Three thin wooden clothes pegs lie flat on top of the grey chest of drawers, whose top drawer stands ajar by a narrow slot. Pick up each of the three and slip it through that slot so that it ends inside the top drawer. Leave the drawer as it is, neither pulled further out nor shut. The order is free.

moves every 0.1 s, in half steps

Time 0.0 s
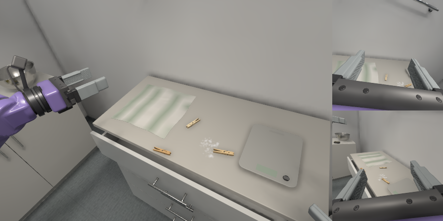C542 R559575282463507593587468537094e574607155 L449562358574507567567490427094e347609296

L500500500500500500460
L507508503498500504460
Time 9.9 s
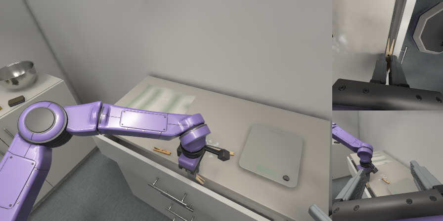C542 R559575282463507593587468537094e574607155 L509647331500600501448501414012e428569322

hold
hold
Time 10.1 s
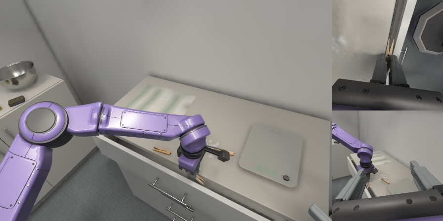C542 R559575282463507593587468537094e574607155 L509648331500600501448501414012e428570322

hold
L500500500498500501511
hold
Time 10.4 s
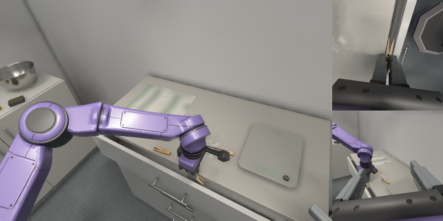C542 R559575282463507593587468537094e574607155 L509648331500600501448501414012e428570322

hold
hold
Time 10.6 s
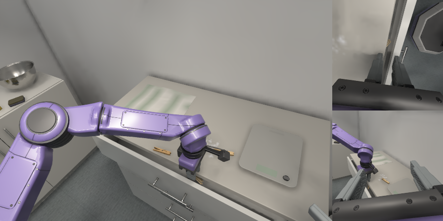C542 R559575282463507593587468537094e574607155 L509648331500600501448500414023e429570322

L500496500501500497518
L503484501497498492500
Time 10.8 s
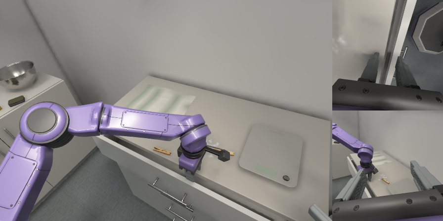C542 R559575282463507593587468537094e574607155 L509648331500600500448500414037e429570322

L507468503494494483500
L521446515488490474500
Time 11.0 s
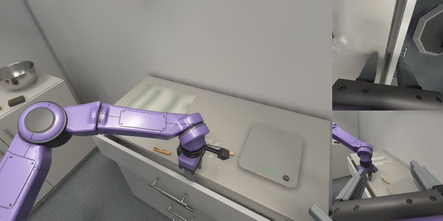C542 R559575282463507593587468537094e574607155 L509646331503600499449501414041e427570323

L537430528484486468500
L559428547483484463500
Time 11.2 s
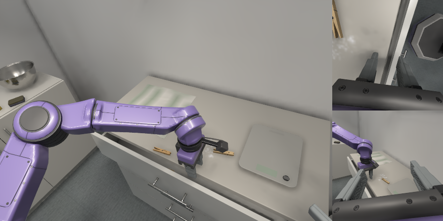C542 R559575282463507593587468537094e574607155 L511641333511599496452502412041e424570324

L574438562482484462500
L585456571482484462500
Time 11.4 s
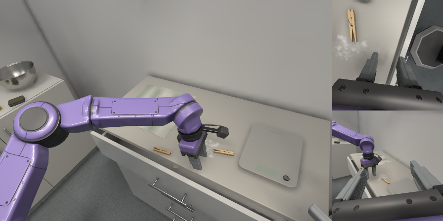C542 R559575282463507593587468537094e574607155 L517636337521597492456502410041e424572324

L592472576481484460500
L592492571481484460500
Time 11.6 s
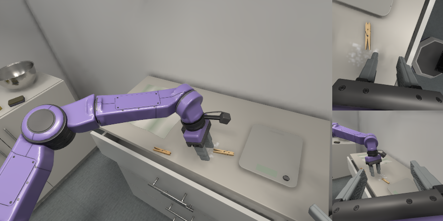C542 R559575282463507593587468537094e574607155 L523633343531594488460502408041e426575325

L586508566481484460500
L568520546483484463500
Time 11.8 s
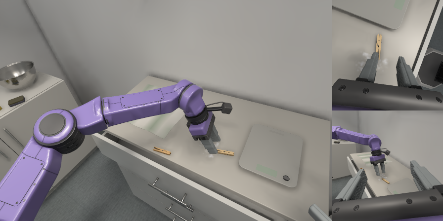C542 R559575282463507593587468537094e574607155 L530633348541590485464501407041e430580326

L547522529486486468500
L528518513492490477500
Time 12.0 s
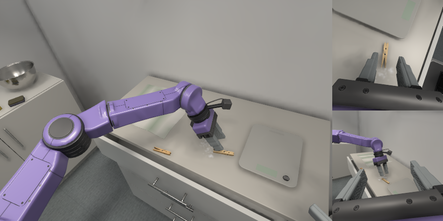C542 R559575282463507593587468537094e574607155 L534634350548586483467500406041e431585326

hold
hold
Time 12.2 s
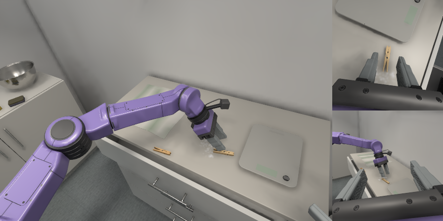C542 R559575282463507593587468537094e574607155 L536636351553583482469499405041e430587327

hold
L500500500500500500500
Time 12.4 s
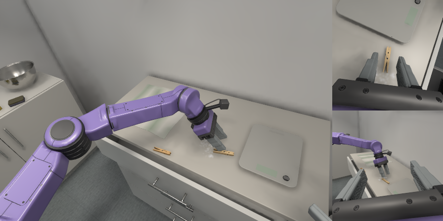C542 R559575282463507593587468537094e574607155 L537636352555582483470500405041e430587327

L500500500
hold
L502502499500500500492
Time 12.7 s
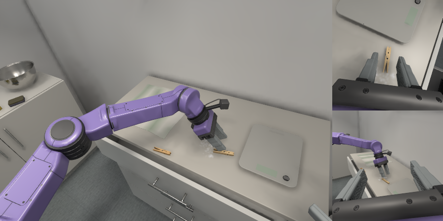C542 R559575282463507593587468537094e574607155 L537636352555582483470500405041e430587327

L505518497
L510534493
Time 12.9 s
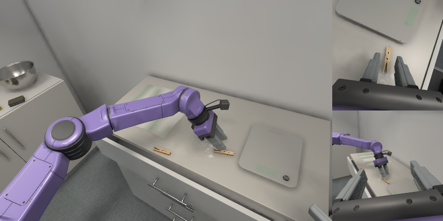C542 R559575282463507593587468537094e574607155 L537636351555582483470500405033e430587327

L512548492
L512550492
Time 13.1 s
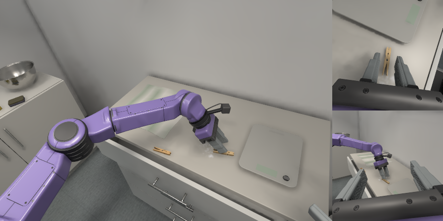C542 R559575282463507593587468537094e574607155 L538640351555582482470500405033e431589327

L508542495
L505532497
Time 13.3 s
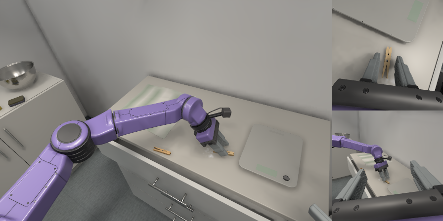C542 R559575282463507593587468537094e574607155 L539644350555582482470500405033e432591327

hold
hold
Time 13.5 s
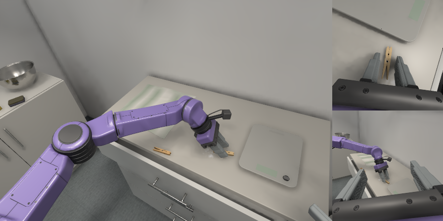C542 R559575282463507593587468537094e574607155 L539646350555582482470500405033e432592327

hold
hold
hold
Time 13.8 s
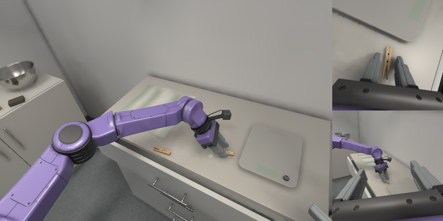C542 R559575282463507593587468537094e574607155 L539646350555582483470500405033e432592327

L500500500500500500467
hold
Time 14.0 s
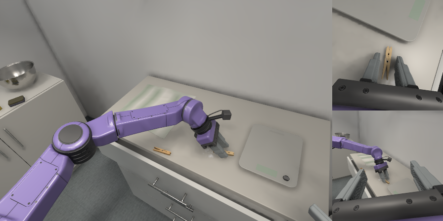C542 R559575282463507593587468537094e574607155 L539646350555582483470500405019e432592327

hold
hold
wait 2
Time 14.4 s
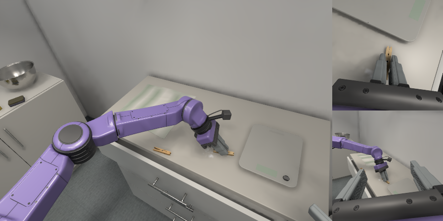C542 R559575282463507593587468537094e574607155 L539646350555582483470500405012e432592327

L496490498503502505500
L492472495506504513500
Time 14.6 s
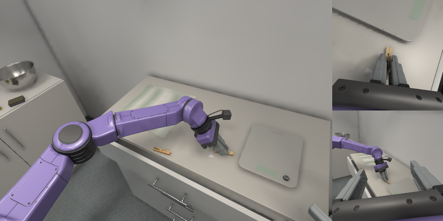C542 R559575282463507593587468537094e574607155 L539645350554582483470500405012e432592327

L473454489511508521500
L443440478514512529500e485424491
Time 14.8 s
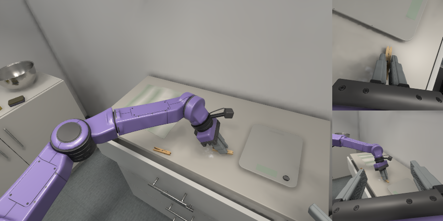C542 R559575282463507593587468537094e574607155 L538643350551585484468501405012e433589327

L412442467516516535500e461412492
L387452459516516540500
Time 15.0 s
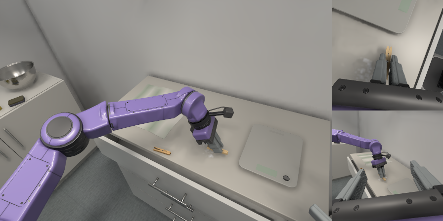C542 R559575282463507593587468537094e574607155 L531637347541590486464502407012e430582326

L375470455517518541500
L371488453517518541500
